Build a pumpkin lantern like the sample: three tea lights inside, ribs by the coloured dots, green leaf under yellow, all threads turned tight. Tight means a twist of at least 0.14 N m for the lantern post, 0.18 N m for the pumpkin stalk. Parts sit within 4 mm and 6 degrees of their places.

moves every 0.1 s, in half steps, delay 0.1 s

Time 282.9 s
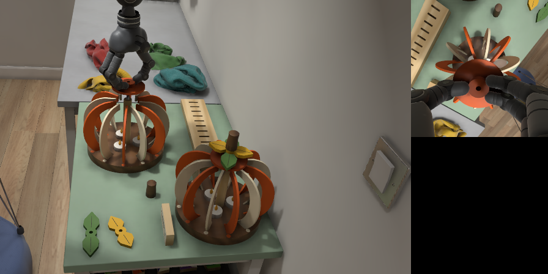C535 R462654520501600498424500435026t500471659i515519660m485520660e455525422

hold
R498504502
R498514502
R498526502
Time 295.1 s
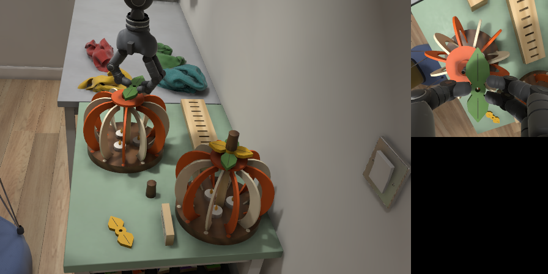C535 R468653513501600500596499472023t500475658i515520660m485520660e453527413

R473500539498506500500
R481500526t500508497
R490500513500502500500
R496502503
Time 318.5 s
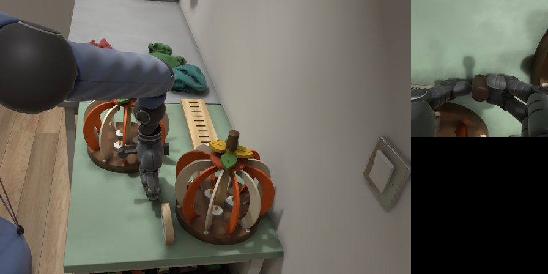C535 R486708469507600501478500598022t500476659i515520660m485520660e446572379

Rt500500499i500500499m500500499
Rt500502498i500499499m500499499
Rt500503497i500497498m500497498
Rt500504498
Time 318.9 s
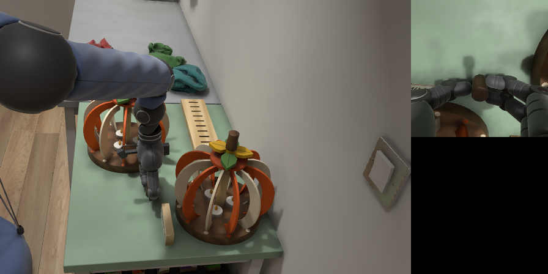C535 R486708469507600501478500598020t500477658i515519660m485519660e446572379

Rt500505499i500495499m500495499
hold
hold
Ri500496498m500496498
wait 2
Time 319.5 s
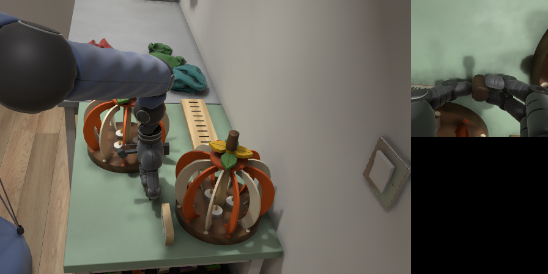C535 R486708469507600501478500598019t500477658i515519660m485519660e446572379

hold
R498494502
R498490502
R498480502
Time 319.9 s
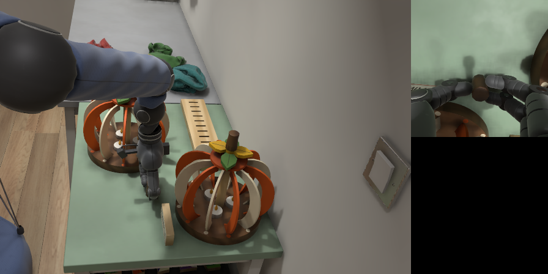C535 R486708469507600501478500598019t500477658i515519660m485519660e446572379

R498464502
R498444502500498500500
R496422502500494500500e488462486
R496400503500490500500e486448486
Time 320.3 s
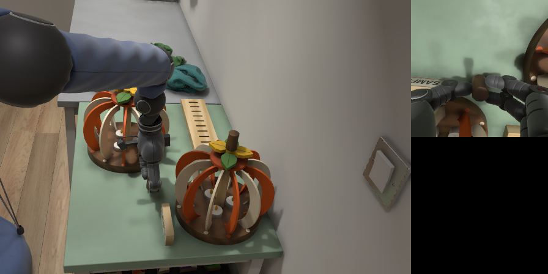C535 R486701469507600502478500598019t500477658i515519660m485519660e445568377

R493384507500484500500e485442490
R491386511498470500500e485444490
R488402517498452500500e488450497
R485420524498432502500e494456503
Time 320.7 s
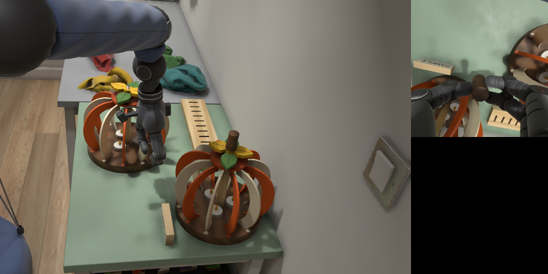C535 R485676471508600503461500592019t500477658i515519660m485519660e441556374

R482440532498414502500e499466508
R478456536498402500500e503472512
R478464536498396500500e504472515
R475468537498396500500e508474519
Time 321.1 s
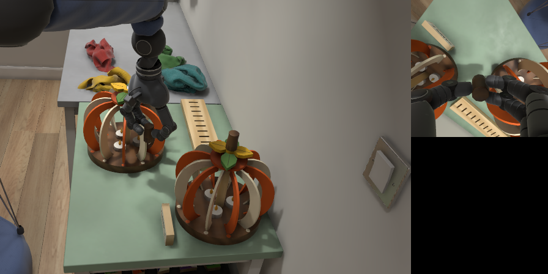C535 R482665477505600506418500558019t500477658i515519660m485519660e441547376

R477470538500398500500e509474525
R477470538500396500500
R478468536500396500500
R477468538498396500500e514468536
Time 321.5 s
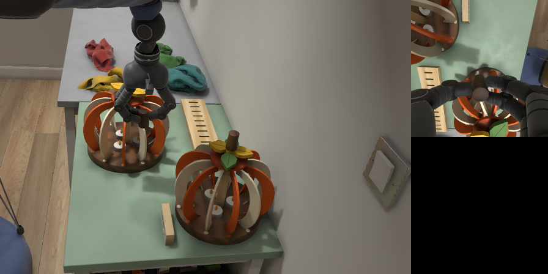C535 R477658485499600507403501475019t500477658i515519660m485519660e443541381

R477468540498394500500e515462544
R477468540498392500500e515462546
R475472539500392500500e512464548
R475476539500392500500e512464550
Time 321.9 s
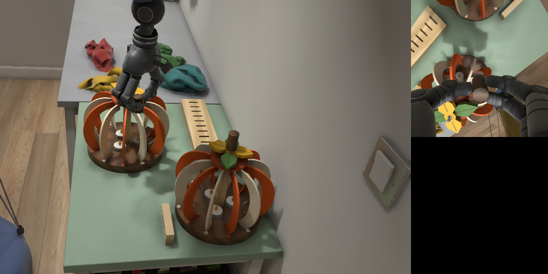C535 R472652493495600503450500414019t500477658i515519660m485519660e446533391

R475482539500392500500e514468554
R475484539498392500500e513468556
R475488539498392500500e512468554
R475492539500392500500e509472556
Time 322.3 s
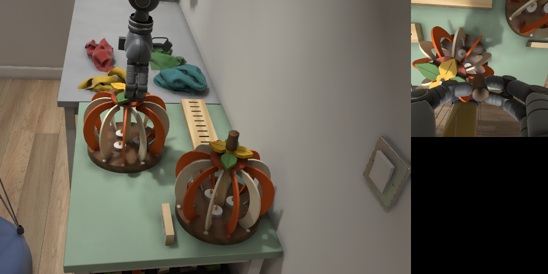C535 R467649501494600498527500404019t500477658i515519660m485519660e448524403

R475492539500392500500e508472553
R475492537500396500500e506474551
R478494534500406500500t500503499i500495497m500495497e503474543
R481496528500420500500e502482534
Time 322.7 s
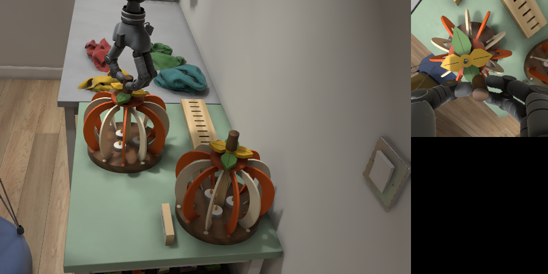C535 R463648509497600494587500451019t500477658i515519660m485519660e450517415

R485496520500444500500
R490498513500466500500
R495498505500484500500
hold
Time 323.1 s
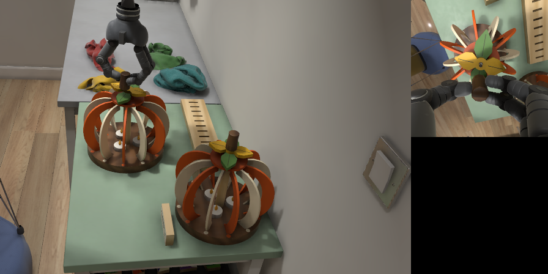C535 R461648512499600493599500484019t500477659i515519660m485519660e450514421

hold
R497498506e496510498
R500498518500500498500
R503498529500500496500
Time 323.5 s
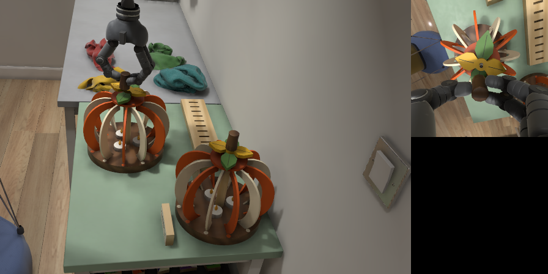C535 R461648513499600493599500486019t500477659i515518660m485519660e450514421

R504496537501500494500
R502502534501500494500
R500504520
R497504506
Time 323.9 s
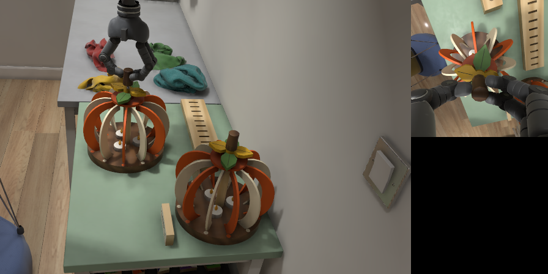C535 R462648519502600494599497486019t500477659i515518660m485519660e451514427

R498506500
R498510502
R498510502
R498506502
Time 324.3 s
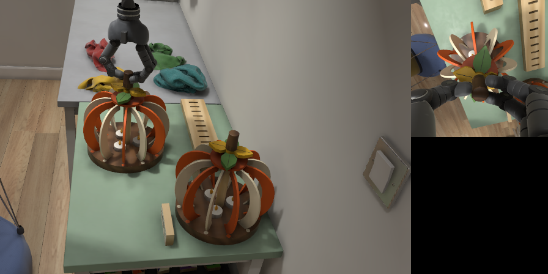C535 R462651520503600494599497486019t500477659i515519660m485519660e452516428

hold
R496500502
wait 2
R498500502500502500500
R498500502500508500500
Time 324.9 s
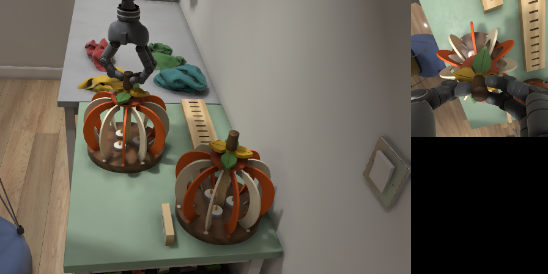C535 R462651520503600494599496486019t500477658i515518660m485518660e452516428

R498500502500530500500
R498500502500558500500
R498500502500582500500e509520493
R498500502500596500500
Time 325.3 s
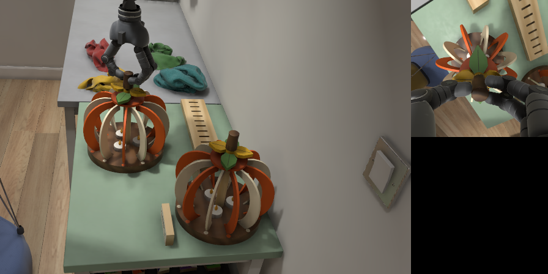C535 R462651520502600494594496465019t500477658i515518660m485519660e453518428

R498498502500600500500
R498498500500600500500e509530479
R496500500502602500500
R496498500502602500500e505532474
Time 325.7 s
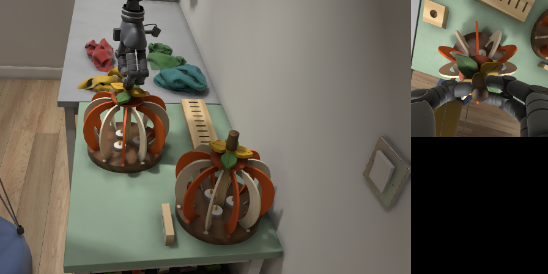C535 R462651520497600494548496412019t500477658i515518660m485519660e455523425

R498498500500600502500
R496500502500600502500
R496498502500598500500e503530472
R496498500500596500500
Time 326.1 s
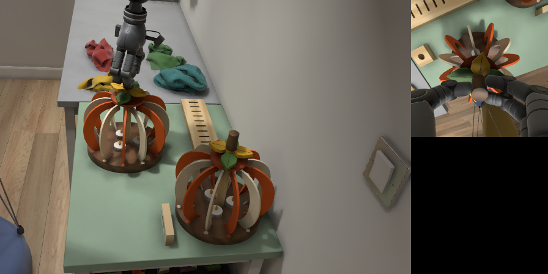C535 R462651520493600499466497406019t500477659i515518660m485518660e456529420

R496498502502596500500e500526470
R496498502502596500500
R496498502500596500500
R496498502500596500500e500526480
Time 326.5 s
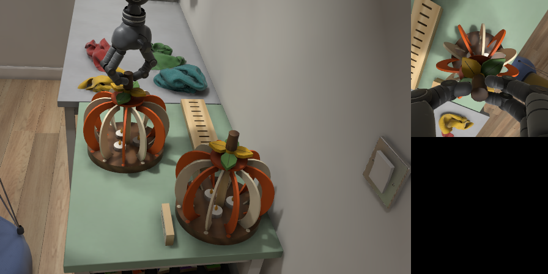C535 R462651520494600504413497451019t500476659i515518659m485518660e456534414

R496498502500598500500
R496498502502596500500e498520480
R496498502502594500500
R496498502500592500500
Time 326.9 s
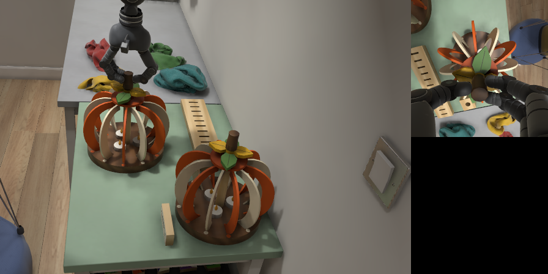C535 R462651520498600507402497520019t500476659i515518660m485518660e456538410

R496498502500590502500e502514496
R496498503502592500500
R496498503502592500500
R496498502500592500500e503506504
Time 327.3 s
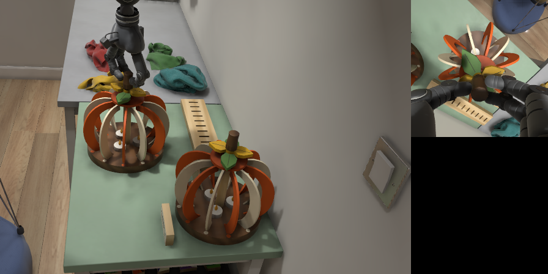C535 R462651520503600507436496577019t500476659i515518659m485518659e456541409

R496498502500592500500e502492514
R496498503500590500500e498470520
R498500504500588502500e500476518
R498498502500590500500
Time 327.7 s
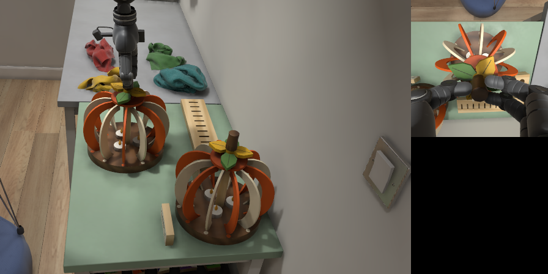C535 R462651520506600504497496600019t500476659i515518659m485518659e457538412

R496498502500592500500e502484520
R498500504502592500500e495466522
R498500504502592500500
R498498502500594500500e504498517
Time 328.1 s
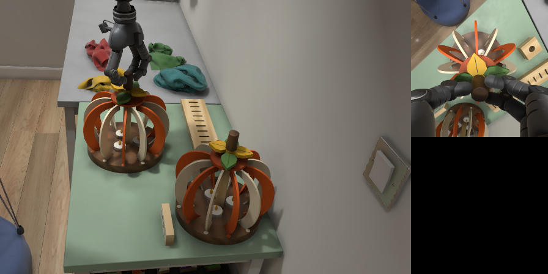C535 R462651520507600500560496580019t500476659i515518659m485518659e456533418

R498500502500580502500e499482524
R498500504500560500500e489454525
R496498502500536500500
Re496488503
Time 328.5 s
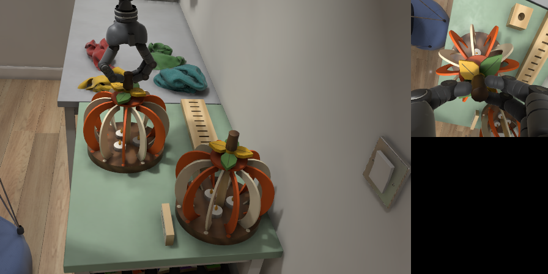C535 R462651520506600496592496538019t500476659i515518659m485518659e456527423

hold
hold
R498500502500498500500i500497499m500497499
R498500502500492500500t500501500i500499500m500499500
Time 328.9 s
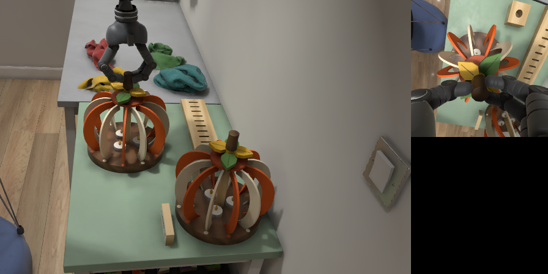C535 R462651520506600496593496536019t500477659i515518659m485519659e455525423

R496500502500464500500t500499500i500501500m500501500
R496500502498436500500t500498500i500502500m500502500e497496490
R498498502498418500500t500496500i500503500m500503500
R498496502500408500500t500495500i500504500m500504500e492494481
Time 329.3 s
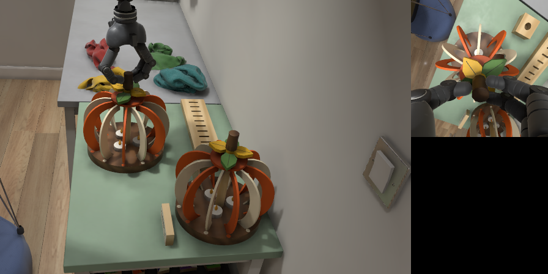C535 R462652520506600498577497564022t500475659i515520660m485520660e455525422

R498496502500406500500i500506500m500506500
R498496500500404500500t500498500i500506500e490494479
R498498500500406502500
R498498502498406502500e495498487
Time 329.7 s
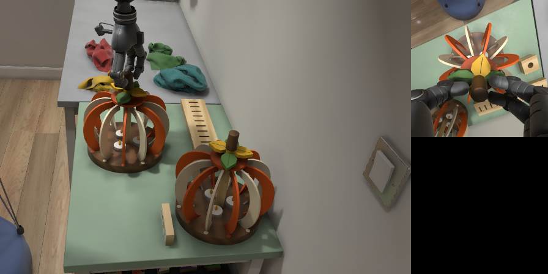C535 R462651520506600502526497596031t500471659i515525660m485525660e453523419

R498498502498404502500e495492495
R498498502498406500500
R498498502498406500500e494488497
R498496502498406500500
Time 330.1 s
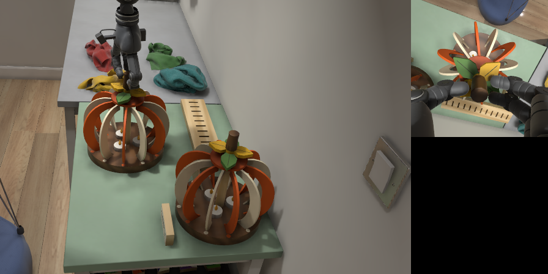C535 R462652520502600504451498587033t500471659i515527660m485526660e452520418

R498496502498406500500e495486507
R498498502496406500500
R500498502496404500500e496484516
R498498502498402500500
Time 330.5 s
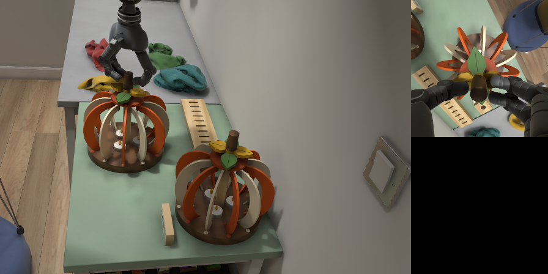C535 R462651520500600503410499543033t500471659i515527660m485526660e450517420

R498498502498400498500e494480515
R498496502498402498500
R496496503498400498500e494478519
R496498502498402498500
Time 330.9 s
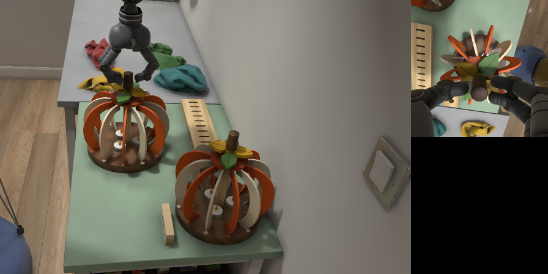C535 R462651520499600501407499463033t500471659i515527660m485526660e449512424

R498498502498402496500e492480517
R498498502500402498500
R498498502500402498500e490480513
R498498502500400498500
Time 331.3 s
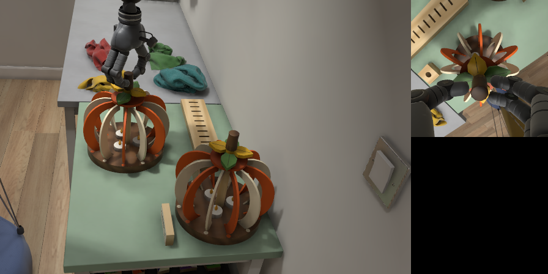C535 R462652520500600500455500411033t500471659i515527660m485526660e447507428

R498496502498402498500
R496498502498402500500e492482513
R498498502500402500500
R498496502500402500500e491482511
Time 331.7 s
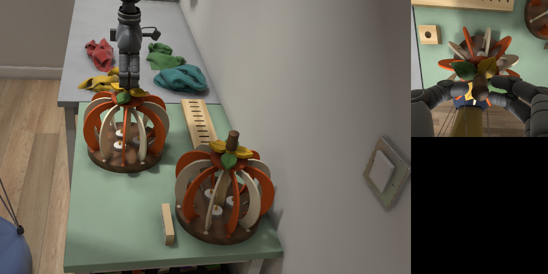C535 R462652520500600500526500404033t500471659i515527660m485526660e445502431

R498496502500402500500
R498498502500402500500e490480517
R498498502500400498500
R498496502500402498500
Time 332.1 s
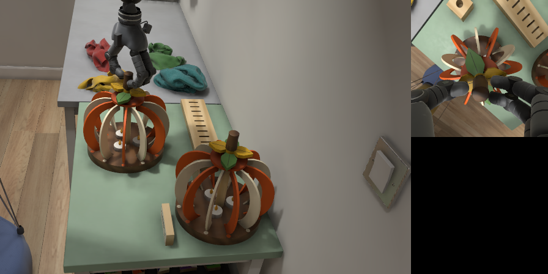C535 R462652520500600500579500438033t500471659i515527660m485526660e443498434

R496498502498412500500e502500502
R498498502498430500500e512518487
R498498502500456500500
R498498500500480500500
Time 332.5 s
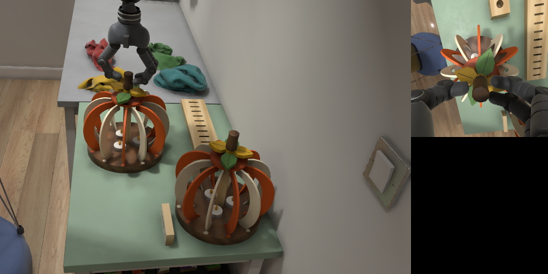C535 R462651520500600500600500502033t500471659i515527660m485526660e442497435

hold
hold
Rt500503500i500499500m500499500
Rt500507500i500495500m500495500
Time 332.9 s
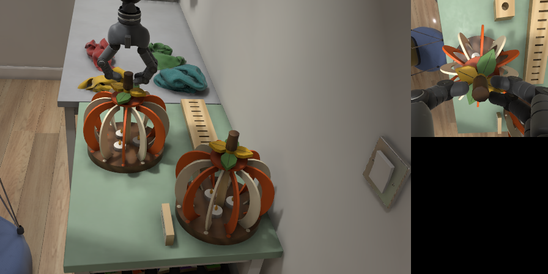C535 R462651520500600500600500506033t500471659i515527660m485526660e442497435

hold
Ri500495500m500495500
Rt500498500i500495500m500495500
Rt500497500i500495500m500495500
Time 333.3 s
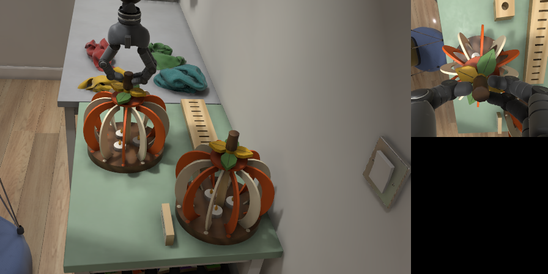C535 R462651520500600500600500506022t500477659i515522660m485522660e442497435

Ri500495500m500495500
Ri500495500m500501500
Rt500502500i500500499m500499500
Rt500504499i500499499m500498499
Rt500506498i500497498m500496498
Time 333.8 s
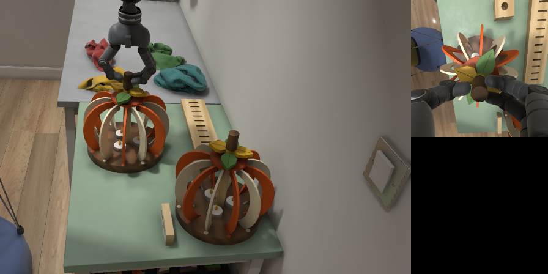C535 R462651520500600500600500506022t500475659i515519660m485519660e442497435

Rt500504498
hold
R498498502500502500500
R498498502500508500500
R496498502500530500500
R498498502500562500500t500502499i500498499m500497499e521538472
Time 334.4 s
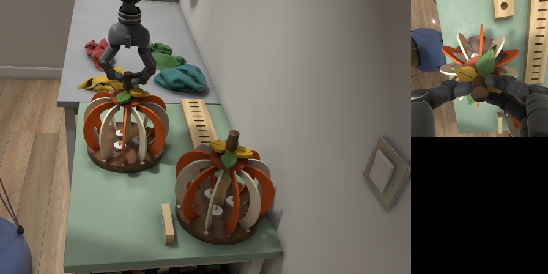C535 R462651520500600500600500505020t500476658i515519660m485519660e442497435

R498498502500584500500e541584444
R498498502500596500500t500503498i500497498m500496498e541588444
R498498502500598500500t500504498i500496498m500495498
R498496504500598500500
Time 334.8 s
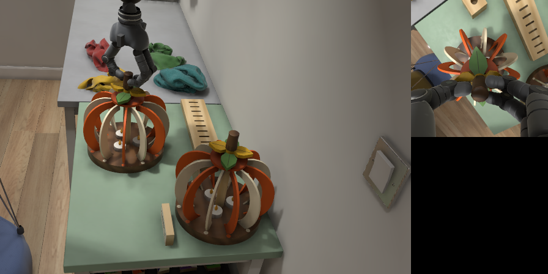C535 R462652520500600500591500459020t500476658i515519660m485519660e448510426

R498496504500596500500t500505498i500496499m500495498e510524487
R498496502500596500500
R498496502500598500500e510524487
R498498502502598500500
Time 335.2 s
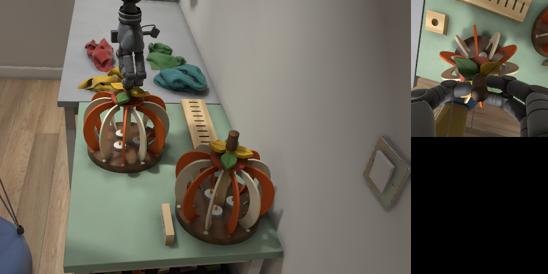C535 R462652520500600500533500406020t500476658i515518660m485519660e451515424

R498498502502598500500e508522487
R498498502500598500500
R498498502500598500500
R498498502500598500500e506522487
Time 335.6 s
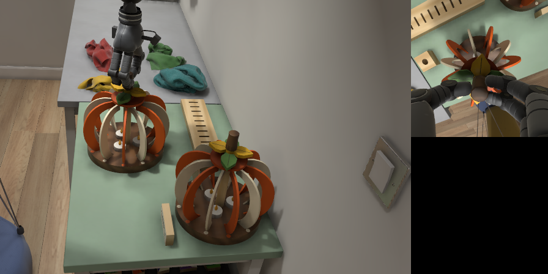C535 R462652520500600500471500404020t500476659i515518660m485519660e452519422

R498498500500598500500
R498498500500596500500e505518489
R498498502502594500500e500504496
R498498502502592500500
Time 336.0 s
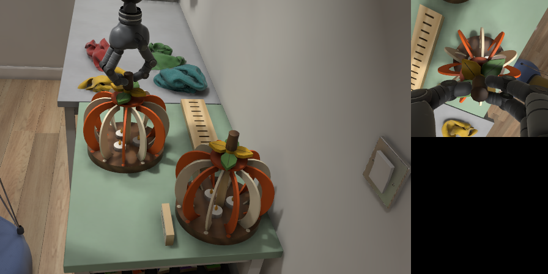C535 R462652520500600500411500455020t500476659i515518660m485519660e453523420

R498496502500592500500e503514490
R498498500500592500500
R498498500500596500500e505518491
R498496500500598500500
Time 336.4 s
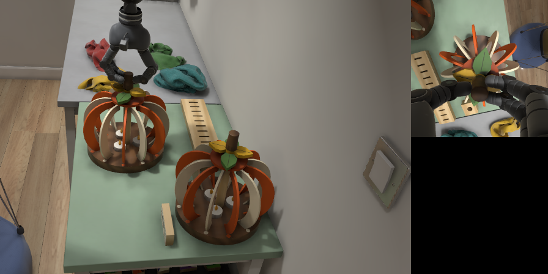C535 R462652520500600500401500514020t500476659i515518660m485519660e454525419

R498498502500598498500
R498498502500596498500e505520493
R498498502500598500500
R498498502500598500500e505518493
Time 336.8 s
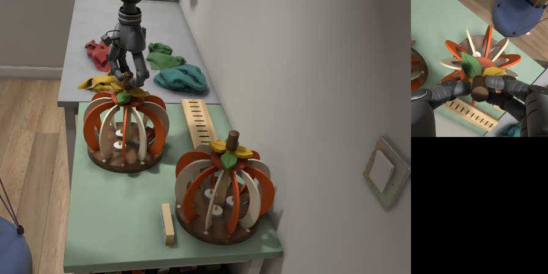C535 R462652520500600500434500575020t500477659i515518660m485519660e455528418

R498498502500598500500
R496498502500598500500e505518493
R498496502500596500500
R498496502500596500500e503514490
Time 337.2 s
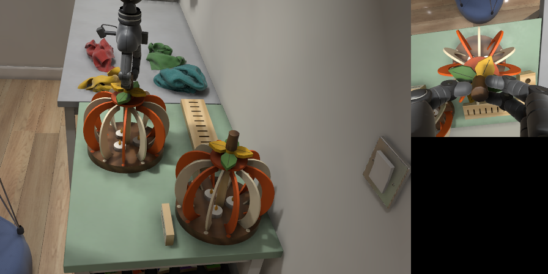C535 R462652520500600500509500600020t500477659i515518660m485519660e456532417

R498498502500596500500
R498498502500598500500
R498498502500588500500e500500498
R498498502500570500500e492470503
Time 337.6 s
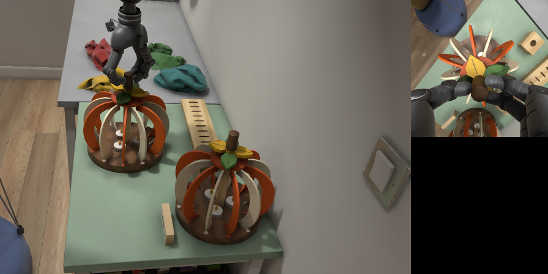C535 R462652520500600500566500575020t500477659i515518660m485519660e457536416

R496496502500546500500
hold
R498498502500504500500t500504499
Rt500503499
